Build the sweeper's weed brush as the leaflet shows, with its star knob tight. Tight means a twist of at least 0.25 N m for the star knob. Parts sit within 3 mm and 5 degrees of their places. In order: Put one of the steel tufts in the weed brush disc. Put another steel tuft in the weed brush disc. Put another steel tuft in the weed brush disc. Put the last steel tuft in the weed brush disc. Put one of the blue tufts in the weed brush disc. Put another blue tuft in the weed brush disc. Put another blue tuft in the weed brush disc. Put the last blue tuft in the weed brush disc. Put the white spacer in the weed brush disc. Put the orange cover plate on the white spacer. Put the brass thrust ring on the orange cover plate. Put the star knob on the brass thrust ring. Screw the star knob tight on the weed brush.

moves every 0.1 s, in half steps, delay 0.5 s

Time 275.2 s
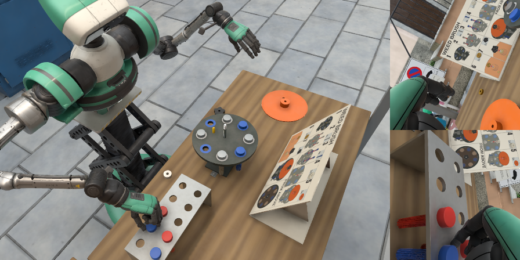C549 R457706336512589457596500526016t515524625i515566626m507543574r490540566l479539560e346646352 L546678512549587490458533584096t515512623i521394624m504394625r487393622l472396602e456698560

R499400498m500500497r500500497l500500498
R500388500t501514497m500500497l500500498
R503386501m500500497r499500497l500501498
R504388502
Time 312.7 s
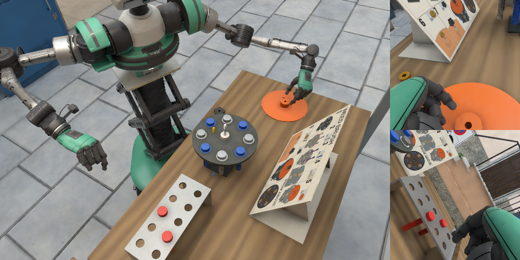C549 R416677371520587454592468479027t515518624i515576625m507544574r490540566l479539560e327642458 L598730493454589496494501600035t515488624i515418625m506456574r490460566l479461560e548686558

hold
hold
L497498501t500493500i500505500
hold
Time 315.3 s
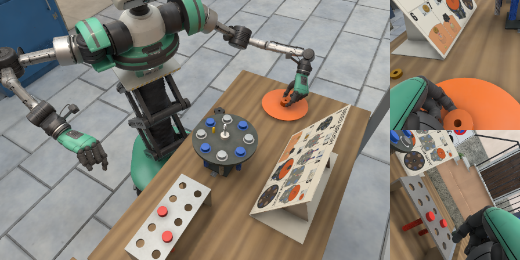C549 R416677371520587454592468479027t515518624i515576625m507544574r490540566l479539560e327642458 L594732492454589496493501600020t514478624i514429625m506456565r491459558l479460553e546689560

L449404453499472502500
L449404453499472502500
L449404453499472502500
L449406453501474503500
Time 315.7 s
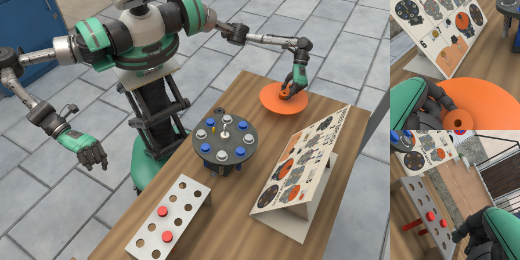C549 R416677371520587454592468479027t515518624i515576625m507544574r490540566l479539560e327642458 L588715486455589490480501598020t513478624i515429625m506455563r490458556l478459551e544689567

L446410450499472502500
L440418444500472500500
L431434436500470500500
L425452430499470502500
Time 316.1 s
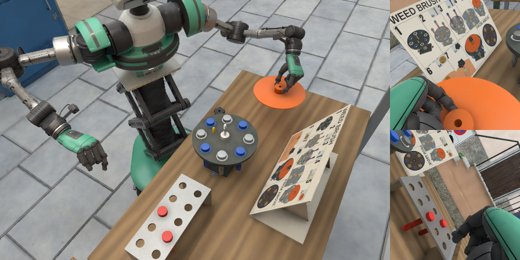C549 R416677371520587454592468479027t515518624i515576625m507544574r490540566l479539560e327642458 L579699477458589483464501593021t515478624i515429625m506455562r490457556l478458551e544688569

L420472427499470502500
L417486423499472502500
L416494422499472502500
L415498420499472502500
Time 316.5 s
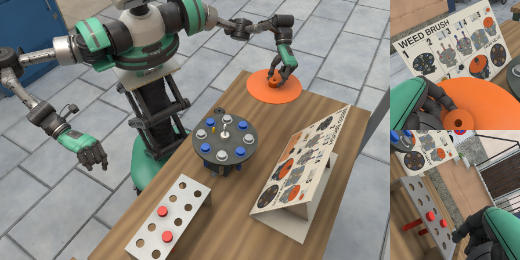C549 R416677371520587454592468479027t515518624i515576625m507544574r490540566l479539560e327642458 L567679466462589475446500584021t515478625i515429625m506455562r490457556l478458551e549682566

L415496420499472502500
L414496421500472500500
L416496422500474500500
L417498423500474500500
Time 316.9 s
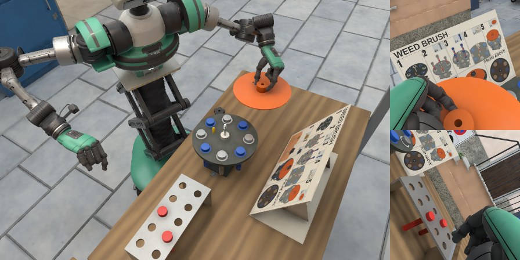C549 R416677371520587454592468479027t515518624i515576625m507544574r490540566l479539560e327642458 L552673451467589469430499571021t515478625i515429625m506455562r490457556l478458551e553679554

L423498429499476502500
L432500439500478500500
L456510460500486500500
L480520483
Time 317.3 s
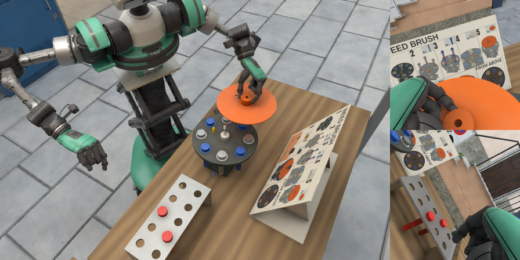C549 R416677371520587454592468479027t515518624i515576625m507544574r490540566l479539560e327642458 L535673435473589463418499557021t515478625i515429625m506455562r490457556l478458551e551682532

L498518499
hold
hold
hold
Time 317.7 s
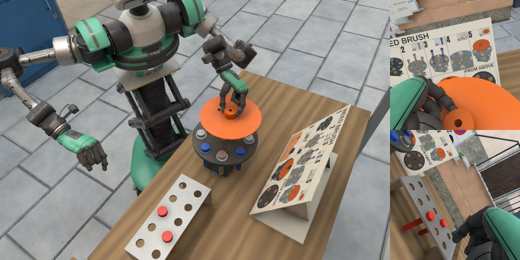C549 R416677371520587454592468479027t515518624i515576625m507544574r490540566l479539560e327642458 L520673420479589459409498542021t515478625i515429625m506455562r490457556l478458551e542681511

hold
L499496502500498500500
hold
L499500506500492500500
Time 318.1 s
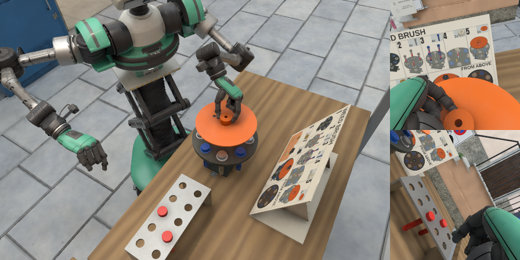C549 R416677371520587454592468479027t515518624i515576625m507544574r490540566l479539560e327642458 L518677418481589459408498540021t515478625i515429625m506455562r490457556l478458550e540682509

L497504510500488500500
L495512509500488500500t504483496
L497518505
L499514502
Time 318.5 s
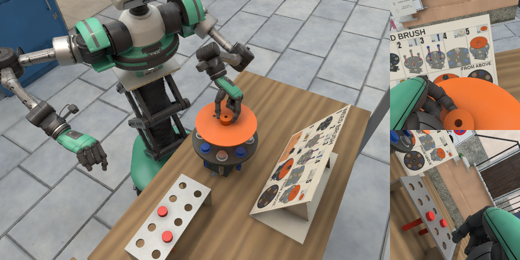C549 R416677371520587454592468479027t515518624i515576625m507544574r490540566l479539560e327642458 L518677418481589459408498540021t515478625i515429625m506455562r490457556l478458551e540682509

L501504503500498500500
hold
hold
hold
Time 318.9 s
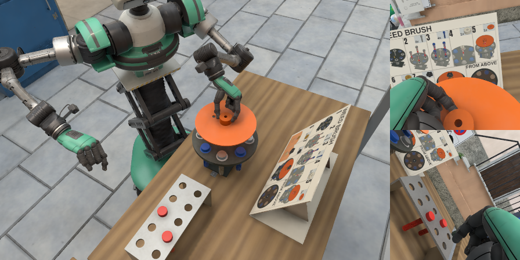C549 R416677371520587454592468479027t515518624i515576625m507544574r490540566l479539560e327642458 L517678419483589458406498534021t515478625i515429625m506455562r490457556l478458550e539683508

hold
hold
hold
hold
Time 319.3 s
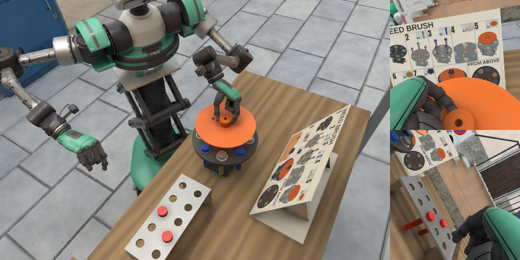C549 R416677371520587454592468479027t515518624i515576625m507544574r490540566l479539560e327642458 L517680419484589457405498532021t516478625i515429625m506455562r490457556l478458550e539684509

L501498503500504500500
L502500501500508500500t501483496
L502506501e508500514
L501510503e506500510
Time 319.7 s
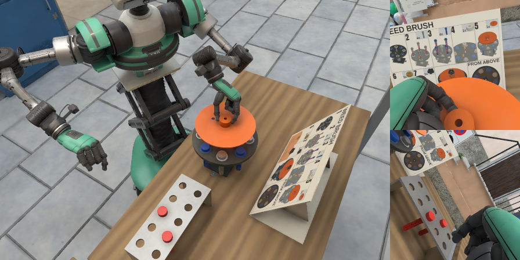C549 R416677371520587454592468479027t515518624i515576625m507544574r490540566l479539560e327642458 L517680419484589457405498532021t516478625i515429625m506455562r490457556l478458550e539684509

hold
L499502502
hold
hold
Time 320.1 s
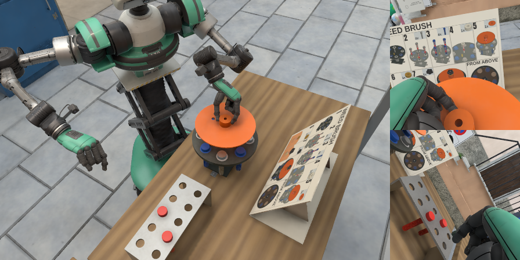C549 R416677371520587454592468479027t515518624i515576625m507544574r490540566l479539560e327642458 L517680419483589458406498534021t516478625i515429625m506455562r490457556l478458550e540684510

hold
L499518502
L499538502500498500500
L499550502500496500500
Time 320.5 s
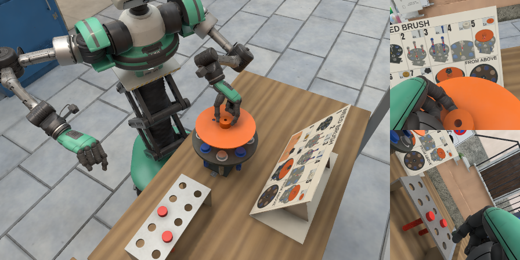C549 R416677371520587454592468479027t515518624i515576625m507544574r490540566l479539560e327642458 L517682419482589458406498535021t515478625i515429625m506455562r490457556l478458550e540684511

L499542502
L499536502
L499528502
L499514502t503483496
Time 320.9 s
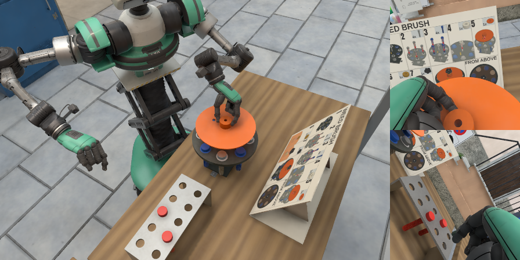C549 R416677371520587454592468479027t515518624i515576625m507544574r490540566l479539560e327642458 L517683419482589458406498535021t515478625i515429625m506455562r490457556l478458550e540685511

hold
hold
L500502500t503483496
Lt503488498i501510499m500500501
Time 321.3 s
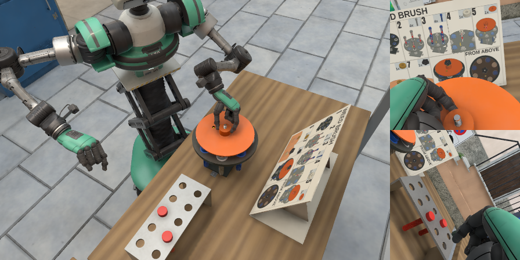C549 R416677371520587454592468479027t515518624i515576625m507544574r490540566l479539560e327642458 L517693419483589458406498534021t515478625i515429625m506455562r490457556l478458550e539689515

Lt501503502i499496502m500501504r500501502l500500501
L500500500t500520501i499478501m500501506r500503503l501501503
Lt500529500i500471499m500500506r500503506
Lt499529497i500474496m500500506r500501505l501502507
Li501487497m500500506r500500504l500501504
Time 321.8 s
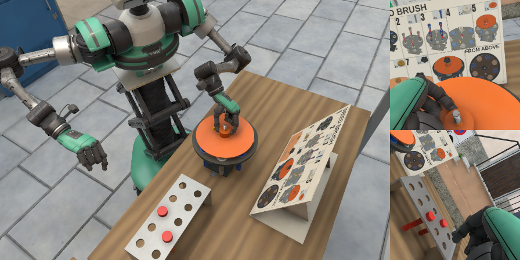C549 R416677371520587454592468479027t515518624i515576625m507544574r490540566l479539560e327642458 L517695419483589457406498534020t515478625i516429625m506455562r490457556l478458550e539690516

Lr500500502l500500503
Lr500500502l500500502
L501496503t500498501i500503501r500500503l500501502
L503478511t500492501i499510501
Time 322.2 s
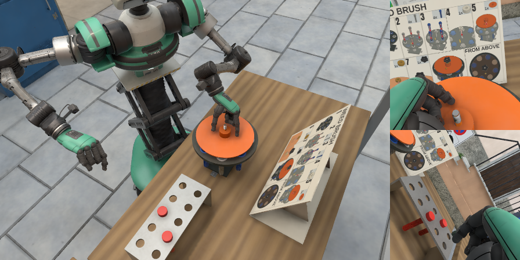C549 R416677371520587454592468479027t515518624i515576625m507544574r490540566l479539560e327642458 L517695419483589458406498534056t516501626i515403626m506456569r490460560l479459554e539690516

L510458522t500489501i499512501e516484505
L528450542500498500500t500487501i500512497e527480521
L552460561503496499500i500511490
L571480572504496500500i501513483
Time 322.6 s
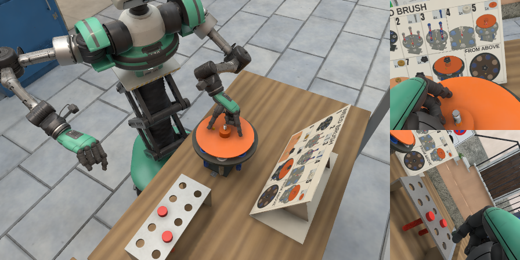C549 R416677371520587454592468479027t515518624i515576625m507544574r490540566l479539560e327642458 L517695419483589458406498534071t515512623i515395624m506456574r490460563l479460558e539690516

L582498574505496499500t500499497i501510486
L586510571505494499500t500495493i500503493
L589516566505494499500t500490485i500502498e530482594
L594524558505494499500t500489484
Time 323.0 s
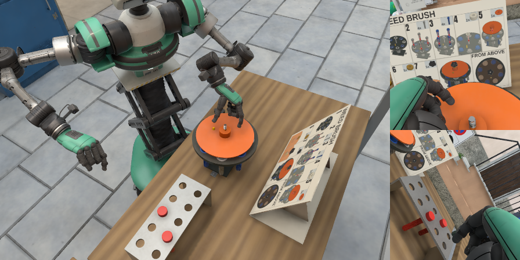C549 R416677371520587454592467479027t515518624i515576625m507544574r490540566l479539560e327642458 L520689423483589457406498533053t515501626i515409625m506456574r490460566l478461559e542687517

L598530546505494499500t500493492
L600540531505492499500t500500504i501505499m500500499r500500499l501500499
L599548517505492499500t501499498i500501500m500501500r500500501l501500500
L600554508505494499500t500500499i500502500r499500500
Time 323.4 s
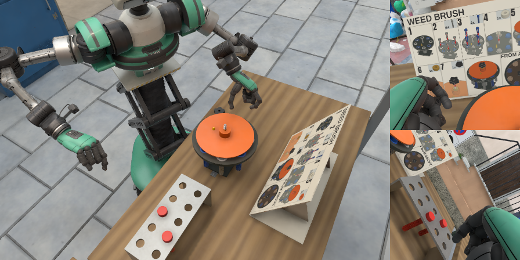C549 R416677371520587454592467479027t515518624i515576625m507544574r490540566l479539560e327642458 L537688439486590460404498529037t515492621i516423608m506456574r490460566l478461559e548686533

L599554505505494499500t500495496i501504499m500500498r500500498l500500499
L600554503504494498500t500499497i500498500m500499500r500500501l500500501
L598556502504492498500r500500501l500500501
L598556502504492498500e501498494
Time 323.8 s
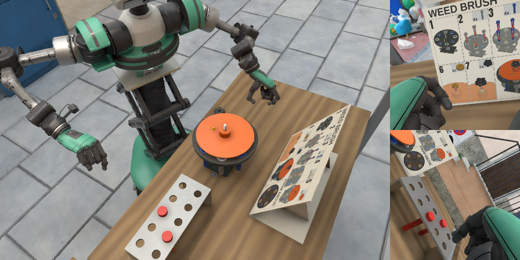C549 R416677371520587454592467479027t515518624i515576625m507544574r490540566l479539560e327642458 L557695447488592463403497525028t516484612i517427607m506456574r490460565l479461559e552682549

L598554502505492499500m500500501
L600554503506494497500
L597556504505494499500
L597556501504494498500
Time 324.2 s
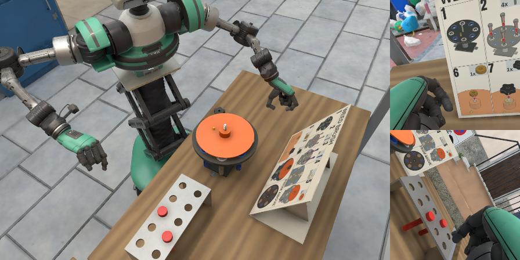C549 R416677371520587454592468479027t515518624i515576625m507544574r490540566l479539560e327642458 L577706448490593465402497521024t516481607i517427607m506456573r490460566l479461559e552681554

L597554501504492498500
L594554502505494496500
L588550501504494498500
L570540500504494498500
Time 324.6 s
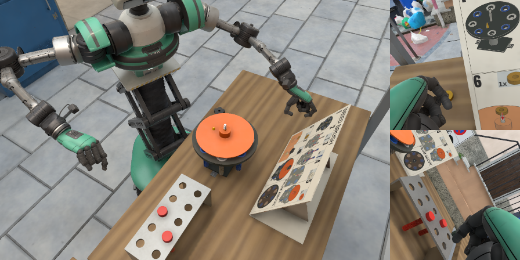C549 R416677371520587454592468479027t515518624i515576625m507544574r490540566l479539560e327642458 L596717449492595469401497517027t516482606i517425607m506456574r490460566l479461560e552681551

L549528499
L524514498
hold
hold
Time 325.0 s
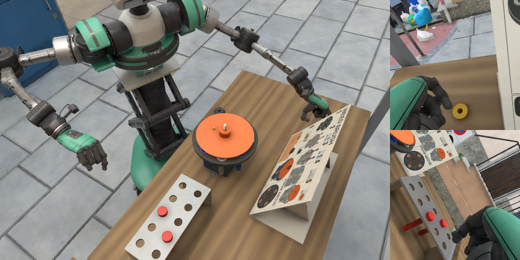C549 R416677371520587454592468479027t515518624i515576625m507544574r490540566l479539560e327642458 L613726450493595471401497513027t516482606i517425607m506456575r490460566l479461560e552683543

hold
hold
L499520490
L499540483503498499500
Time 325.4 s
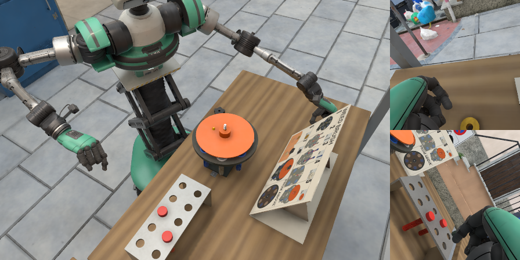C549 R416677371520587454592468479027t515518624i515576625m507544574r490540566l479539560e327642458 L625733450495596472401497510027t516482606i517425607m506456575r490460566l479461560e551682535

L497550482
L499540486
L500526493
hold
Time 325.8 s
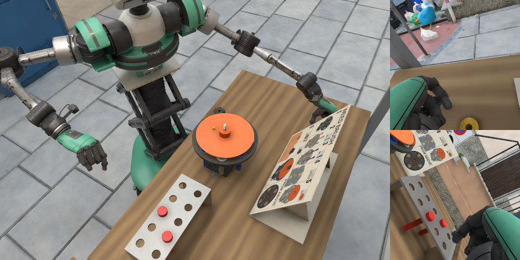C549 R416677371520587454592468479027t515518624i515576625m507544574r490540566l479539560e327642458 L625733450495596472401498510027t516482606i517425607m506456575r490460566l479461560e551682535

hold
hold
hold
Lt500495500i500505500
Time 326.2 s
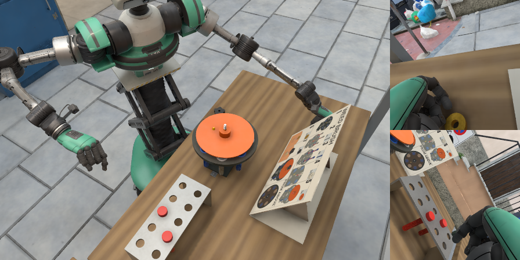C549 R416677371520587454592468479027t515518624i515576625m507544574r490540566l479539560e327642458 L624741447495596474400498509027t516482606i517425607m506456575r490460566l479461560e549683529

hold
Li501505500
Lt501498500i501505500
hold
Lt500498500i500504501
Lt500497500i500504501
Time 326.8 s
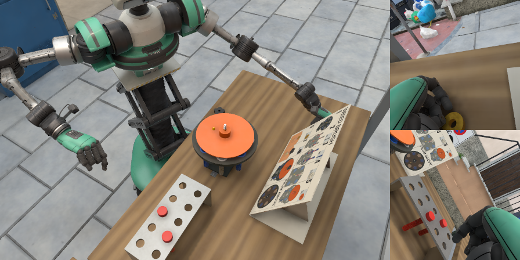C549 R416677371520587454592468479027t515518624i515576625m507544574r490540566l479539560e327642458 L624742446496596473400498509023t516480606i517427607m506456575r490460566l479461560e548684528

Lt501496500i499500500
Lt500499499i500502498m500500499r500500499l500500499
Lt500497498i501505497m500500497r500500497l500500498
Lt500495498i501508497l501500497
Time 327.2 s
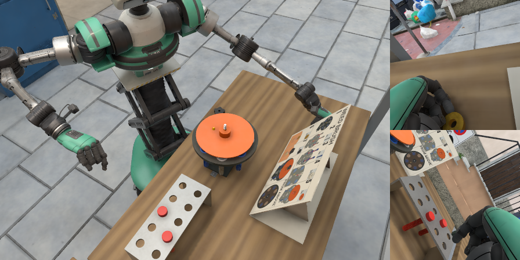C549 R416677371520587454592468479027t515518624i515576625m507544574r490540566l479539560e327642458 L624742446496596473400498509017t517477606i518433607m506456575r490460566l479461560e548684528

Lt500496499i501506498m500500497r500500497
L497486501t500499499i501504499m500500497r500500497l501499497
L497466501t499500499i500503499m500500497r500500497
L489444503500506500500m500500497r500500497l500500498
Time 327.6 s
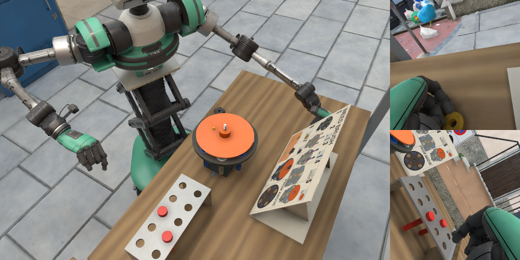C549 R416677371520587454592468479027t515518624i515576625m507544574r490540566l479539560e327642458 L624742446496596473400498509015t517475607i517433608m506456574r490460566l479461560e548684528

L472426509499516502500m500500497r500499498l500499498e519488558
L450416517499524502500t500498500i501504499e523484579
L436412522500532500500t500497499i501505498m500500498r500499499
L428412523500534500500t500496499i501506498m500500498r500499498l500500499
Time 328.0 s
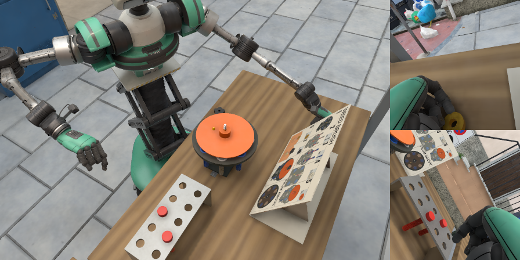C549 R416677371520587454592468479027t515518624i515576625m507544574r490540566l479539560e327642458 L624741446496596473400498509014t517474606i518434608m506456570r490460562l479460556e548684528

L427412522499536502500i501507497m500499498l500499498
L423412517499536502500t500495498m500499498r500499498
L418418510499538502500i502508496
L410424498499538502500t500494498i502509496m500500499r499499499
